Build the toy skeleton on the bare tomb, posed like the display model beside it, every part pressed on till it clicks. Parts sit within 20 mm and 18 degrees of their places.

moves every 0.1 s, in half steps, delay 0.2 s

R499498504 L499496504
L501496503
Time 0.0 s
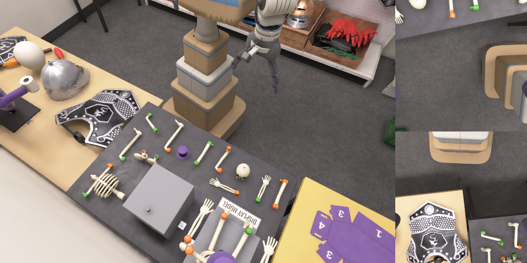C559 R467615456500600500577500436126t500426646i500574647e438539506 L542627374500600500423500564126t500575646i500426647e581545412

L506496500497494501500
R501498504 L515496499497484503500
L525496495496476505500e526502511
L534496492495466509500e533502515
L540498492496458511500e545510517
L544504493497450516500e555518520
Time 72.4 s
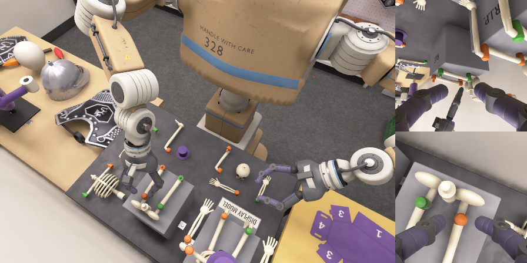C559 R462658297493591460401500517029t500477646i500523646e447574373 L541644294423564499501500400027t500522646i500478647e647595314

R499500504t500504500i500496500
R499500504t500504500i500496500
R499502502t500504500i500496500
R499502502t500504500i500496500
Rt500504500i500496500
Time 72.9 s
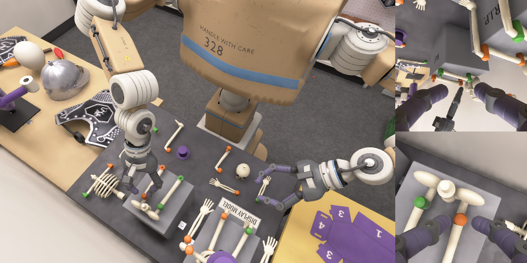C559 R462658297493591460401500517020t500481646i500518646e446575373 L541644294423564499501500400027t500522646i500478647e647595314

R499500504t500504500i500496500
R499502504t500504500i500496500
Rt500504500i500495500
R499500504t500504500i500495500
R499502502t500504500i500495500
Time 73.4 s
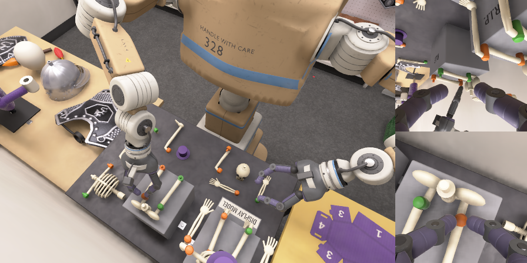C559 R462660297493591460401500517009t500488646i500513646e447576372 L541644294423564499501500400027t500522646i500478647e647595314

R499506502t500504500i500495500
R499510504t500504500i500495500
R499514504t500507497i500489495
R501518504t500505498i500491496
R499524504
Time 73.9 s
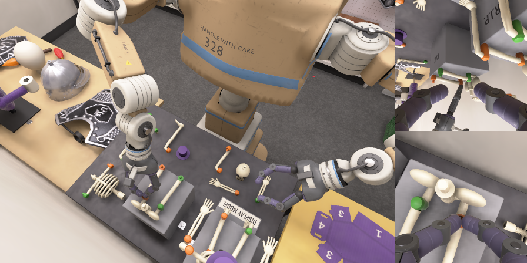C559 R462661296493591460401500517000t500492646i500508647e447577372 L541644294423564499501500400027t500522646i500478647e647595314

R499528504
R499528504
hold
hold
R498494506502500501500t500503498i500493497
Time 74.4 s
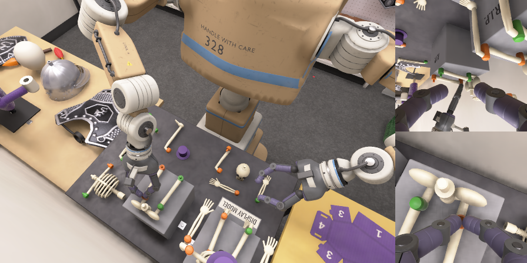C559 R462662296493591458401500517000t500492646i500509646e447578372 L541644294423564499501500400027t500522646i500478647e646595313

R495464509t500494500i500502499
R482454530503506497500t500485500i500514500
R468464559508514496500t500481501i500519501
R454486582510518495500
R444504593513520494500
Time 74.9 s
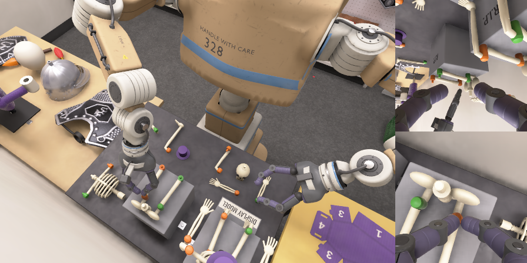C559 R460657299493591460402501519006t500487645i500510645e444573374 L541644294423564499501500400027t500522646i500478647e646595314

R439522596515520494500t500498500e440496543
R440536594513520494500i500502500e445506541
R444550595510520495500
R451562591509516497500
R459570588509514499500
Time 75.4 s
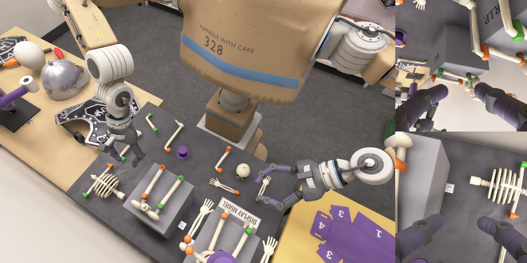C559 R445660323491595471407503537035t500473646i500525646e427571386 L541644294423564499501500400027t500522646i500478647e647594314

R467574584506514500500
R474572580506512500500
R482566574506510500500
R488556563504508499500
R493546554504506499500
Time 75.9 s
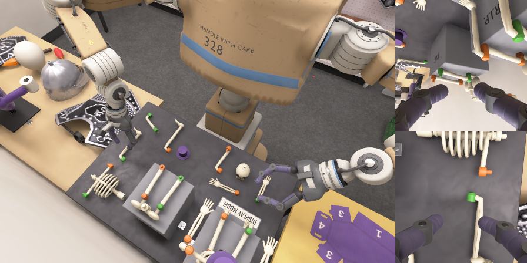C559 R435680346489597479413501550036t500473646i500526646e415581397 L541644294423564499501500400027t500522646i500478647e647594314

R496524532
R499506510
hold
hold
hold
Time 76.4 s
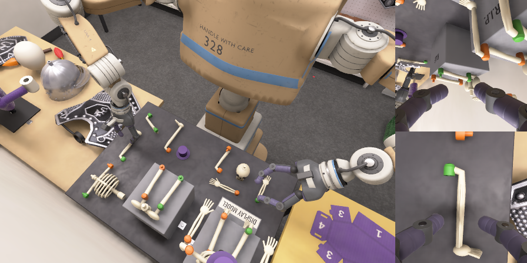C559 R433690357489598482415500553036t500473646i500526646e412588401 L541644294423564499501500400027t500522646i500478647e647594314

hold
hold
R500496500
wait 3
R497522501t500505500i500495500e498526499
R496546499500502500500e501548496
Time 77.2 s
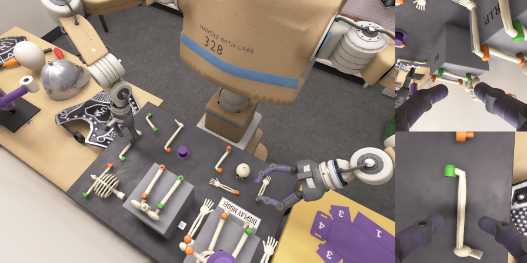C559 R433690357489598483415500553036t500473646i500526646e412588401 L541644294423564499501500400027t500522646i500478647e647594314

R495550496t500505500
R495540496t500505500i500495500
R496532499t500505500i500496500
R498522499t500505500i500496500
R498510499t500505500i500495500
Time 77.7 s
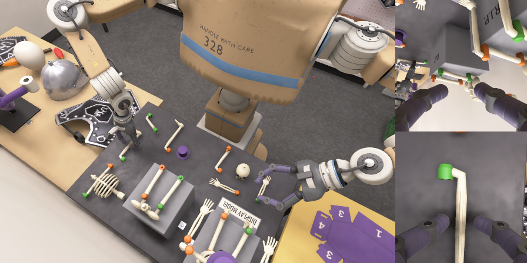C559 R432701355489598483416500554024t500480646i500520646e412596400 L541644294423564499501500400027t500522646i500478647e647594314

Rt500505500
R499500504t500505500i500495500
Rt500505500i500495500
Rt500505500i500495500
Rt500501500i500499500
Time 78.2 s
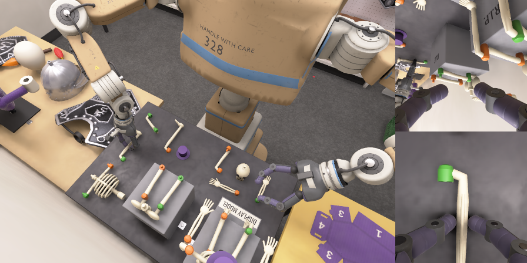C559 R432703355489598482416500554011t500487646i500514646e413599399 L541644294423564499501500400027t500522646i500478647e647594314

R496498505t500505498i500492497 L496496505503500499500t500506500i500494500
R498482506t500510495i500485493 L481498515516502501500t500507500i500493500
R503462503500498500500t500513494i500481491 L464500526532504506500
R521450499499494496500t500509496i500488495 L453502535544504506500
R541446497499486491500t500505498i500493497 L447500542551506506500
R564442491501476484500 L443496547558510504500
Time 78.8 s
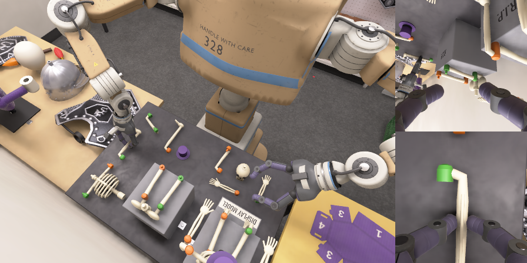C559 R432699355489598482416500554007t500489646i500512646e412596400 L536644297422562508500513401039t500528646i500473647e643595311

R581440489503464478500t500506497i500491496 L442494550563512501500
R590436487506454477500t500507497i500488495 L445492552563512500500e432524463
R592432488506450477500t500509496i500487494 L449490553562514497500
R590426494508446475500t500510495i500485493 L453486554561516494500
R583424497508442475500t500511495i500483493 L457486553557518491500
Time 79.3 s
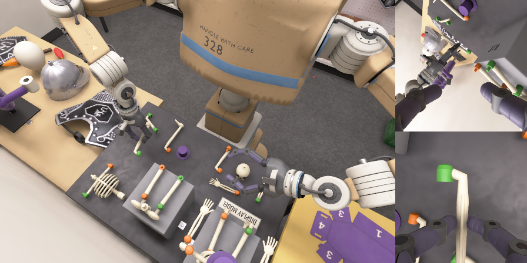C559 R450684352509598484405513530007t500489646i500512646e413587399 L521644310423545546491563423041t500529646i500471647e628601301

R578418500508440475500t500512494i500483492e530456474 L461484555558522489500
R572416504508440475500t500512495e535456471 L464482552556524489500
R566412505508440475500e539456471 L471482550552524488500
R559410505506440477500 L477484545544524487500
R551412504505444478500 L483486539538522487500
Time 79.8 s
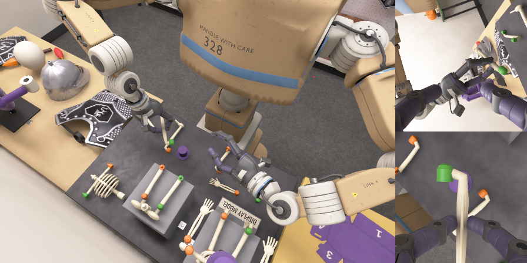C559 R473663352534594503408534479006t500489645i500512646e420576392 L510639325439516577488595471041t500529646i500471647e607611296

R542416501503450478500 L488488532531520489500
R530426493500460479500 L494492519516512495500
R521438486499468483500
R514462490499482489500
Rt500510496i500485494
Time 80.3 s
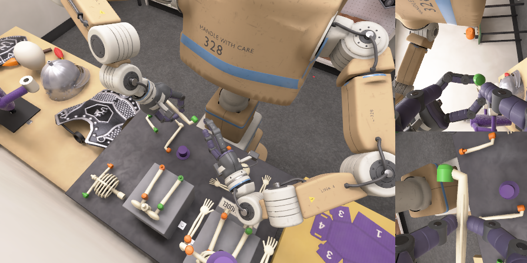C559 R486640352545586525436550441006t500489645i500512646e431564386 L506636334455494589496600504041t500529646i500471647e593617296

Rt500506498i500491497
R499498504500500500500t500504498i500493498
R499498504
L498496506t500495500i500506500
Rt500505498 L489494520494502498500
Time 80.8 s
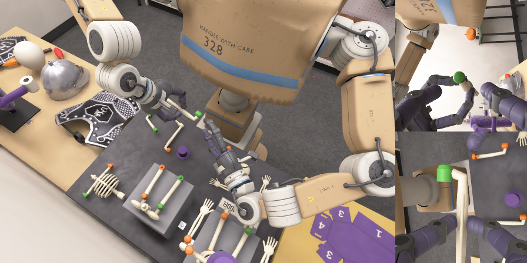C559 R487635350547584528444553436007t500489646i500513646e435562385 L506636334455494589496600504041t500529646i500471647e593617296

L480490536490504499500t500495500
L479490539492504499500t500495500i500506500
L483496534t500495500i500506500
L489498528t500495500i500506500
L493496521t500495500i500506500
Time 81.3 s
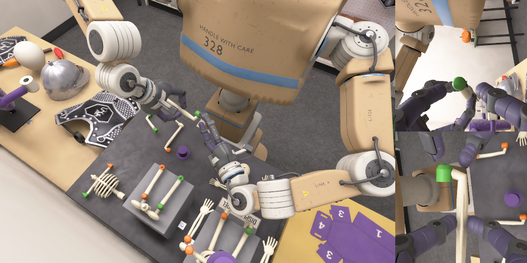C559 R487635350547584528444553436008t500488646i500513646e435562385 L503635340457499590497600500029t500523646i500477647e590617296

L496496511t500495500i500506500
Lt500495500i500506500
Lt500495500i500506500
Lt500498499i500505498
Lt500494497i500512495
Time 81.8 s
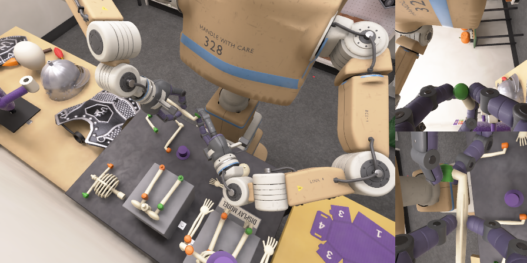C559 R487635350547584528444553436008t500488646i500513646e435562385 L501635344457499590497600499014t500516646i500485647e589618297

Lt500489495i500519491
Rt500504499i500494498 Lt500487495i500519491
Rt500501499i500498499e506492500 Lt500487494i500519491
Rt500499500i500501500
Rt500497500i500504500 Lt500487495
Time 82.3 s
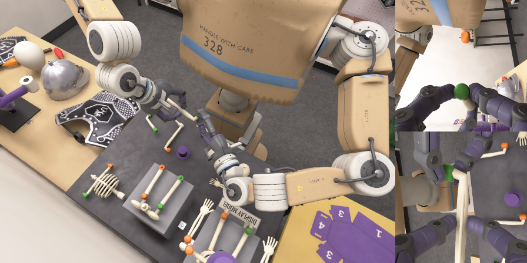C559 R487635350547584528444553436008t500488646i500512646e435562385 L501635344457499590497600499011t500515646i500488646e589618297

Rt500495500i500505500
Rt500492500i500508500
Ri500506500
hold
R499496502i500501500
